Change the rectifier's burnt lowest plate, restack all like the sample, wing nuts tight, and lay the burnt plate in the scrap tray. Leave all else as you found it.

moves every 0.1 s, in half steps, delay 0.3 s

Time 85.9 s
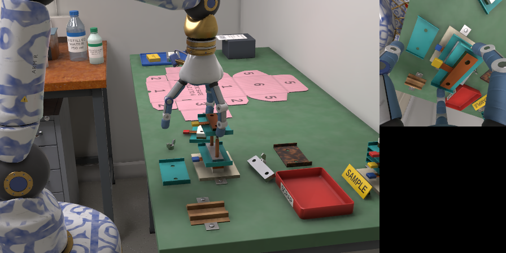C522 R505599501500600500599500516120t500423647i557528648m443528648e437519460

R500532500
R499542499
R500546500
R500538500
R500526500
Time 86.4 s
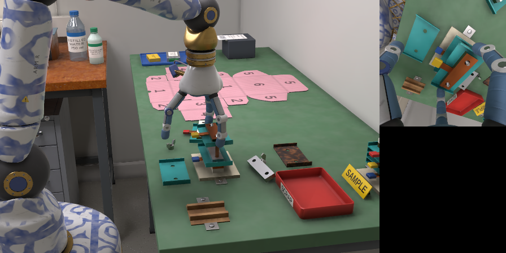C522 R505605500500600500599500517120t500423647i557528648m443528648e438520460

R499514499
R499504499
hold
hold
Ri507504500m492505500
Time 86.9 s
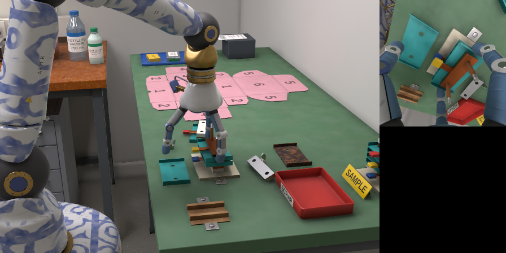C522 R505613500500600500599500517120t500423647i558529648m443528648e440520461

hold
Ri508504500m491505499
R500500500i508506499m491506498
Ri504505499m496505499
Ri500504499m499504499
Rm502502499
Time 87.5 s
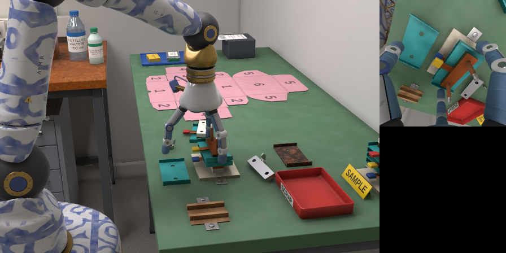C522 R505613500500600500599500517131t500423647i564532648m436532648e440520461

hold
Rm501501500
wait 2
R493480499
R480464495
R449468488500502500500
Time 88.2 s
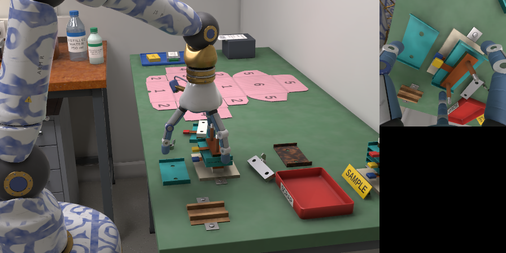C522 R505613500500600500599500517137t500423647i567538647m434538647e440520461

R421486479
R406504475500504500500
R410520476
R436536484
R467542491
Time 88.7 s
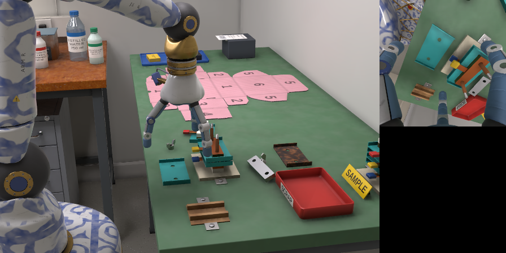C522 R493608497500600500599500516137t500423647i567538647m434538647e430518457

R490530496
hold
hold
hold
R501516501
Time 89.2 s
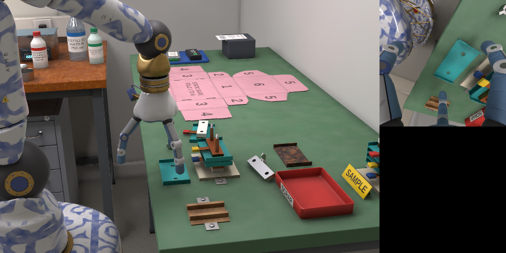C522 R482616494500600500599500515137t500423647i567538647m434538647e420518454

R499530501500502500500
R500538500
R500534500
R500522500
hold
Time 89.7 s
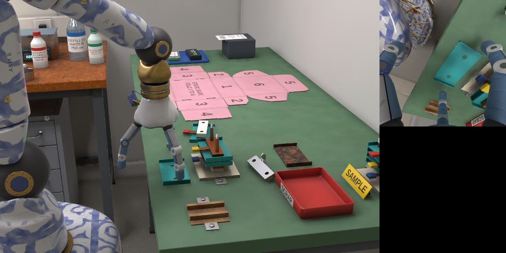C522 R482620495500600500599500514137t500423647i567538647m434538647e421518455

hold
hold
Ri497499500m504498500
Ri489494503m512493503
Ri489494503m512493503
Ri490494502m511494502
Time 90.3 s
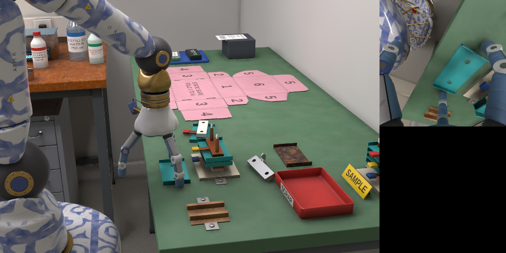C522 R482623495500600500599500514137t500423647i567538647m434538647e424518456

Ri489494501m512493501
Ri487494502m514493502
Ri484495502m515494502
Rm516495501
Ri484497501m516496501
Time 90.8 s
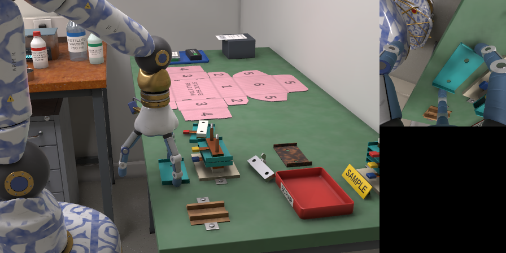C522 R482623495500600500599500514124t500423647i559532649m443532649e424518456

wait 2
R500480500
R500454500
R507420501
R520402505
R547406514
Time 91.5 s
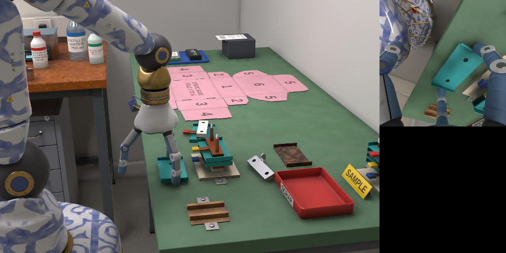C522 R482620495500600500599500514122t500423647i558531649m443530649e423518455

R573422522500498500500
R591444525
R590464524
R570492519
R543514513
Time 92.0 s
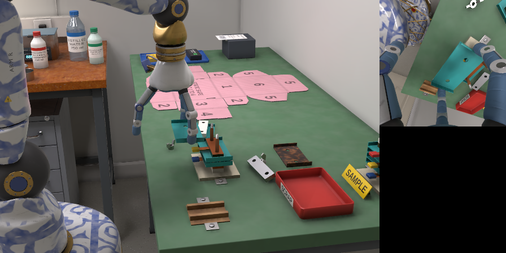C522 R493599498500600500599500515122t500423647i558531649m443530649e423518455

R519516506
hold
R500500500
hold
hold
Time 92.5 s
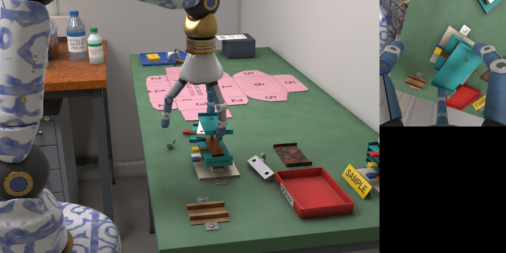C522 R505598501500600500599500515122t500423647i558531649m443530649e437519460

R500506497500498500500
R498512496
R497516497
R499520499
R500532500
R499544499
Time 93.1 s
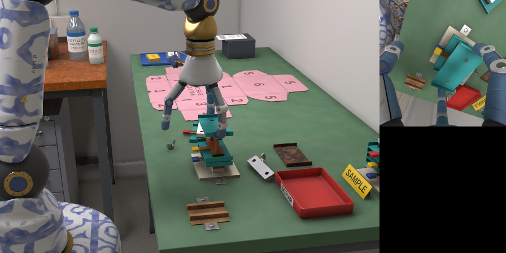C522 R505599501500600500599500516122t500423647i558531649m443530649e436519460

R500540500
R500530500
R500516500
hold
hold
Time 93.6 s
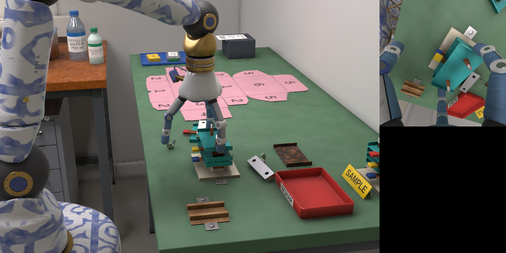C522 R505608501500600500599500516122t500423647i558531649m443530649e438520460

hold
Ri504502500m496502500
Ri503502500
Rm496503500
Ri503502500m496503500
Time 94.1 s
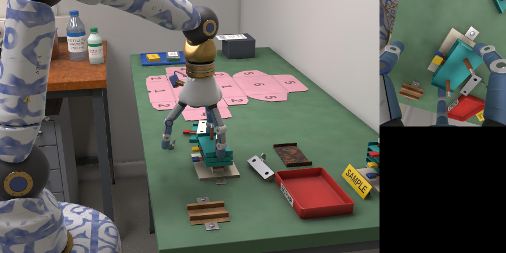C522 R505610501500600500599500516122t500423647i558531649m443530649e439520460

Ri506505499m493505499
Ri505505498m495505498
hold
hold
Rm500501499
hold
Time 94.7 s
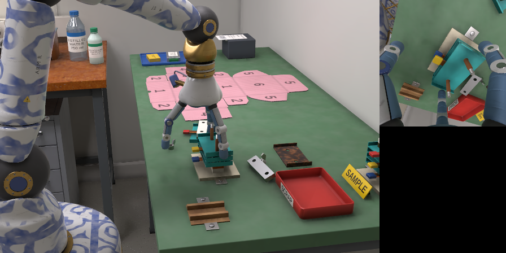C522 R505610501500600500599500516135t500423647i565536648m434536648e439520460

hold
R503476500t500507500i496498499m504498499
R513452501500498500500t500512500i491495500m508495500
R543438507500494500500t500512500i490495500m510494500
R577444512499492501500t500508500i490495500m510495500
R601470515499490501500t500505500i496498500m504498500
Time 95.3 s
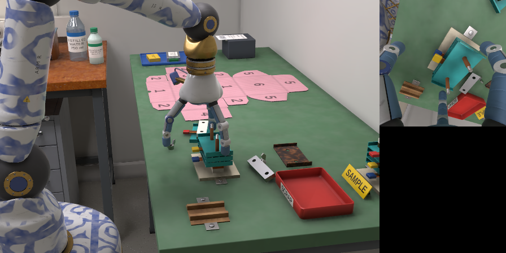C522 R505607501500600500599500516130t500427647i564536647m436536647e439520460

R614496516500488500500t500504500i497498500m504498500
R621510517501486499500t500498500i494496500m507496500e608552522
R618518517501488499500t500512501i475486498m525486498
R607540515500490497500t500501500i499500500m499500500
R591562514500490497500m493504500
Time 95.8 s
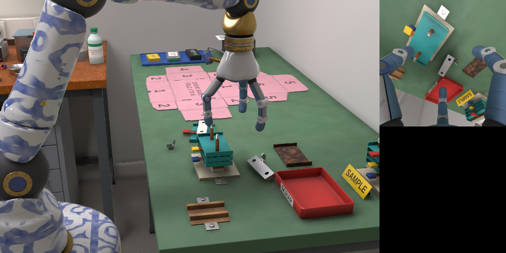C522 R528598504499600500597501524107t500439647i554531647m447531647e454525465

R560568509i512507500m488507500
R527562503
R507538501
R503514500500498500500
R500502500500498500500
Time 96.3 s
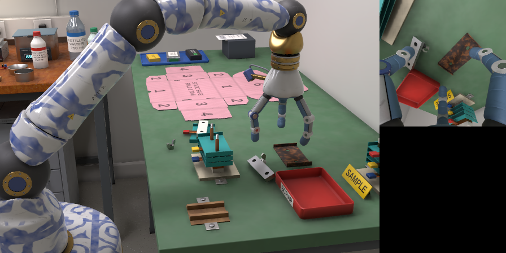C522 R550611507499600500595501531102t500440647i550530647m449529647e476541470

hold
hold
R500512497
R503524494
R508522497
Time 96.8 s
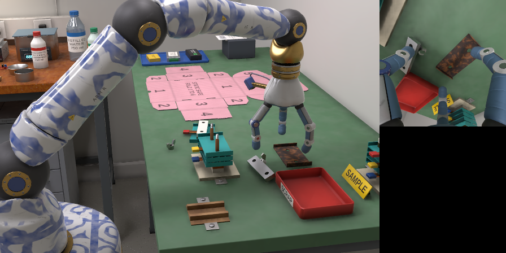C522 R550614507500600500595500532104t500440647i552530647m448530647e477542471

R514512502
R514504505
R516502504
R516504504
R514506502
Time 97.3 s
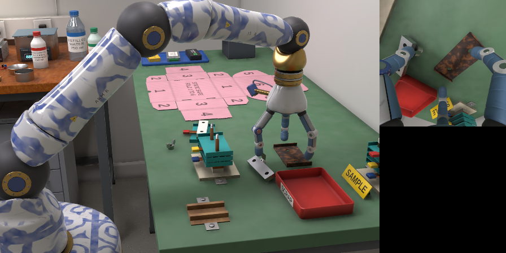C522 R552618507500600500595500532104t500440647i552530647m448530647e479544471

R514506502t500501500
R516504504
R510492504
R503478500
R500478500
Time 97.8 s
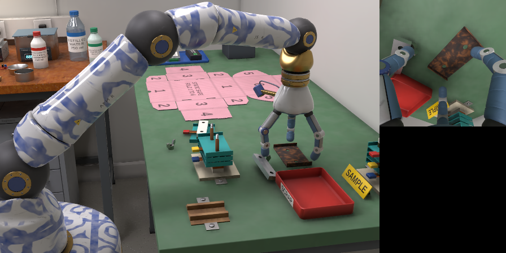C522 R556619508499600500595501532104t500439647i552530647m448530647e482548472

hold
hold
hold
R494488495500508500500t500503500i498498500m503499500
R487478491500520500500t500508500i493496500m507496500
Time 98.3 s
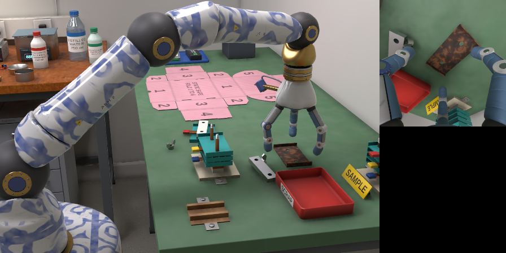C522 R557616508500600500595500532103t500440647i552530647m448530647e483549473

R477480481500536500500t500511500i490494500m511494500
R468492476501548501500t500509500i490494500m510494500
R459500467506560503500t500506500i490494497m510494496
R455504463509566505500t500504500i490494493m510494492
R453506462509570508500t500507496i490494489m510494488
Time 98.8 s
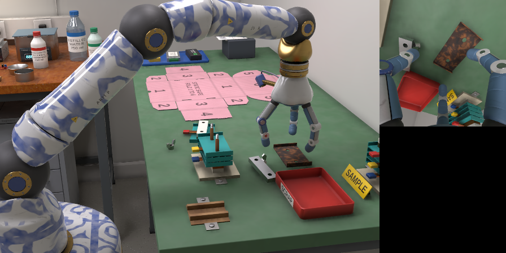C522 R553613506500600500599500514086t500449647i544526647m456526647e480545472

R454508465510568510500t500510492i495497493m505497494
R456508467509564511500t500512488i496498494m504498494
R462510470509556511500t500509493i498499499m502499499
R474520478509542511500t500505501i494497498m506496497
R483526486509526508500t500498501i498499497m501499498
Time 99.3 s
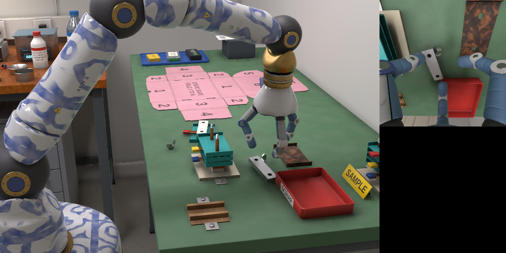C522 R542614497497600509590507457056t500461641i531518637m470517636e469534466

R491520492506512505500t500500496
Rt500501496i501501500m500500499
R500500500500500500500t500502496i501500500m499501500
Ri501500500
R500502500t500500499
